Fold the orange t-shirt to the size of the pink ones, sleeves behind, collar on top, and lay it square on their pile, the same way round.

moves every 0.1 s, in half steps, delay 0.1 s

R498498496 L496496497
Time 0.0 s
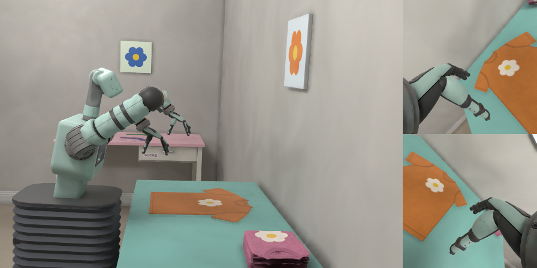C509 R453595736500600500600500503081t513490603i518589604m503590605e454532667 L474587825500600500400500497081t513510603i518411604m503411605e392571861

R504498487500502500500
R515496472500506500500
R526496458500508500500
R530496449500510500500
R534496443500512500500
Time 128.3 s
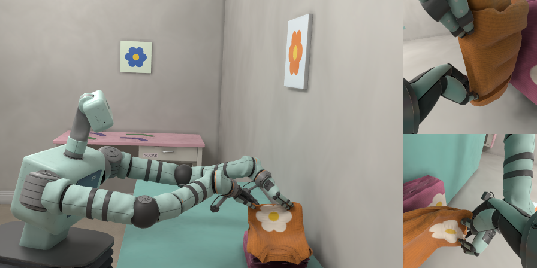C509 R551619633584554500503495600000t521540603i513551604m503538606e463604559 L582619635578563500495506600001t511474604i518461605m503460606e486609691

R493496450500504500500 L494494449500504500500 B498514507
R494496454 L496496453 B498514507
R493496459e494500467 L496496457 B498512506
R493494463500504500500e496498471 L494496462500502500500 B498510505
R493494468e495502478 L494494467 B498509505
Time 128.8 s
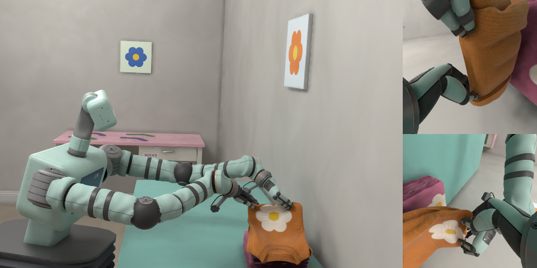C509 R552619633584554500503496600000t521540603i513551604m503538606e464605559 L582619635578563501494506600001t511474604i518461605m503460606e486607692

R494496474e496502484 L495496473499502498500 B499507504
R495496482 L495494482499502498500 B499505502
R495496489 L497496490500502500500
L495496496
hold
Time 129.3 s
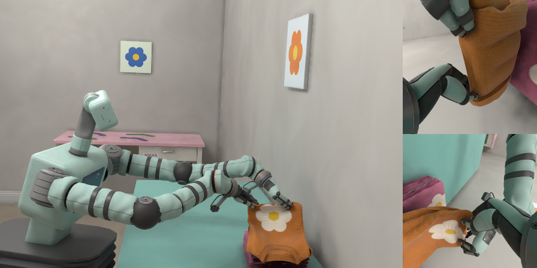C509 R551619633584554500503496600000t521540603i513551604m503538606e464605559 L582619635578563500495506600001t511474604i518461605m503460606e486606692

R494496496
hold
hold
R496502506499500503500 L494502505
R496506511500502504500 L494506510499500503500
R496510513498502505500 L495510516
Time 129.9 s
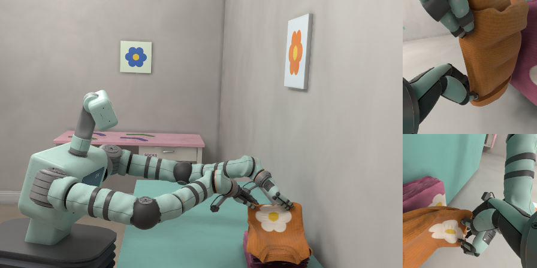C509 R551620633584555500503496600000t521540603i513551604m503538606e464605560 L582620635578563500495506600001t511474604i518461605m503460606e486607693

R495512516498502505500 L494512519497502504500
R493514517499502507500 L495514521498502505500
R494514519497502508500 L495516521498502505500
R493516522497502508500 L494518523498500505500
R494518523498504510500 L495518525496500506500
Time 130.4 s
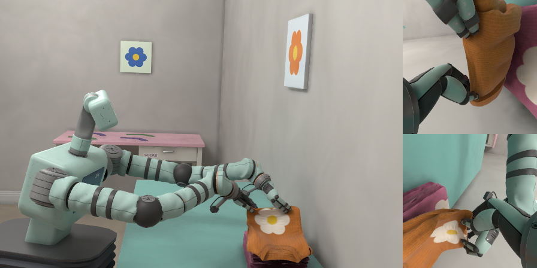C509 R551625638580560498505498600000t521540603i513551604m503538605e465605565 L581625640575566498496507600001t511474604i518461605m503460606e485609696

R494520523498504510500 L494520523496502506500
R495522525498502510500 L492522524496502506500
R495522525497504508500 L493522526
R492522524496504505500 L496520527497502504500
R492522524495504503500 L495522525497502504500
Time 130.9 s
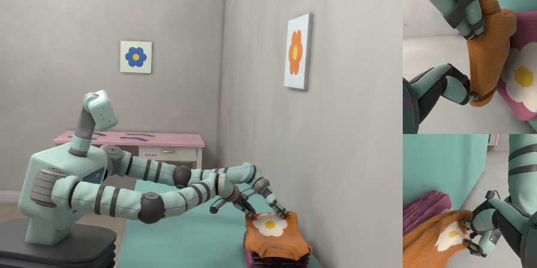C509 R551632645574567494508500600000t521540603i513551604m504538605e466606573 L581632646572570496496510599001t510474604i518461605m503460606e484613700

R494524523495506503500 L494522523497502504500
R494522523495506503500 L494522523497502504500
R494520523494506501500 L494522523496502502500
R493518522496506500500 L494518523496502502500
R492516520496504502500 L495516521497502504500
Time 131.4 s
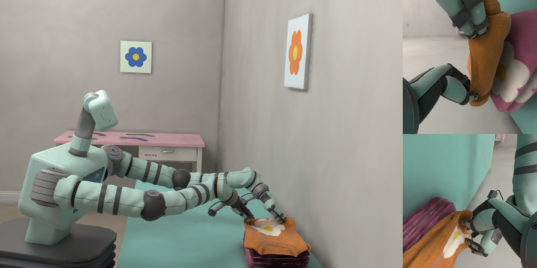C509 R551639651572568487512506599000t521540603i513551604m503538605e465607583 L580639653569572493497512599001t511474604i518461605m503460606e482617703

R493514517496504502500 L496514518497502504500i495524485
R493512517496504502500 L496512518496502502500
R493510517496504502500 L495508516
R493508513 L494506514499502503500
R494502505 L495502507
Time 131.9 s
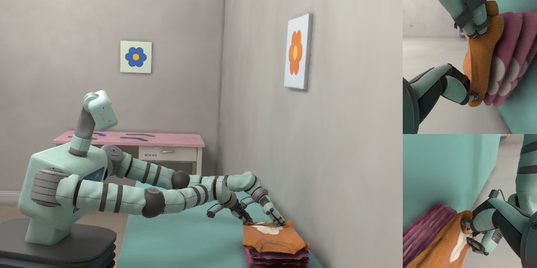C509 R550644657571568482515510598000t521540603i513551604m503538605e464607591 L580644659568573490498515599001t511474604i518460605m503460606e481619705

R494498501500502500500 L496498502500500500500
R495498498
hold
hold
hold
hold
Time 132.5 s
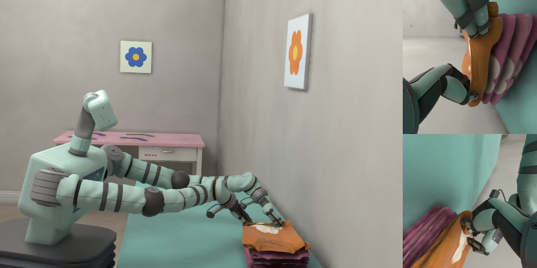C509 R550645658571568482516510598000t521540603i513551604m503538605e464607593 L580645660567573490499515599001t511474604i518460605m503460606e481619705

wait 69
R495496498t497526483i503482493m501490493 Lt506464483i496522487m502512492
R494494501t494511494i503491497m500502498 L496494502t504479492i499506496m501500497
Rt492488501i504503501m499517502 L496492505t502500499i500488500m500486499
R494494501t492479502i504509502m499519501 L496492505t502509501i500481501m501484500
Rt491478501i503510501m500516499 Lt501512501i499480500m500485499
R495494498i502508501m501512498 L496492500t501511500i498485499m500489499
R495492498t499494500i501503500m501506499 L494492501t500504500i499495500m500494500
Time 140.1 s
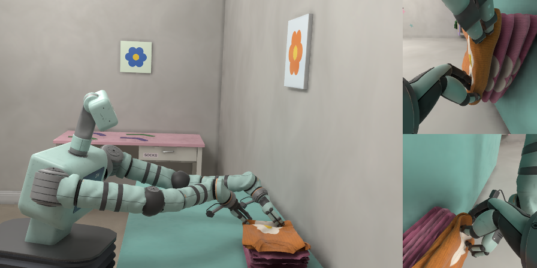C509 R550644659570568481516510598021t514523605i517558605m503556606e464607593 L580644661567573490499515599022t513479605i519443606m503445606e481619706

R494492501m500502500 L495492503i500501500m500498500
Rt501501500i500499500 L495492503t500499500
R494494501 L495494503
R494494501 L495494503
R494492501 L494492501
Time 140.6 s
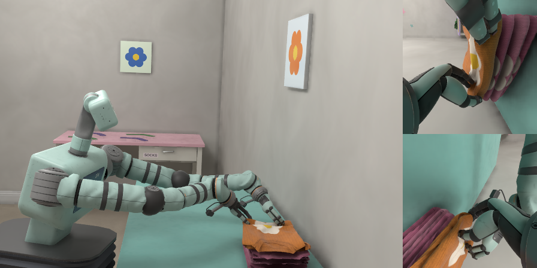C509 R550643660570568481516510598031t513517604i518561605m503561605e464606594 L580644662567573490499515599031t513483605i518439605m503439605e481619706

R492480502 L494478501
R489466501 L493464504
R488458499 L491456505
R487452500 L490452507
R487454500504504503500 L487456509501498502500
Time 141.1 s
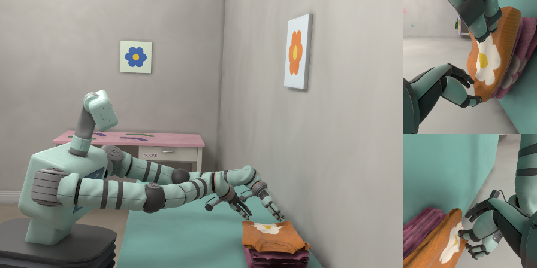C509 R549638660570568481516510598031t513518604i518560605m503561605e464604593 L579637663567573490499515599030t513482604i518440605m503439605e481617709

R486458498509508504500 L487460514500496504500
R486458494514512506500 L484466517501494506500
R486460489518516509500 L483468520502490508500
R485464488521518510500 L481470525502490508500
R485466488521518510500e503486480 L479470529502490508500
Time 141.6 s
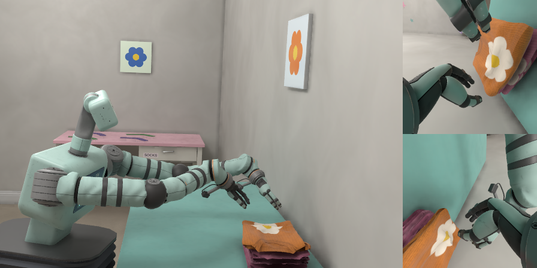C509 R545627660565574482525501597031t513518604i518560605m503561605e465600589 L576628667564577494493514599030t513482604i518440605m503439605e481613714

R485466483521520510500e503488479 L479472533502490508500
R484466481521520510500e503494479 L476474537502490508500
R485468479522520511500 L474474538501490511500
R484470477524522512500 L473476539501488511500
R486470476524522512500 L473476539503488510500e489478530
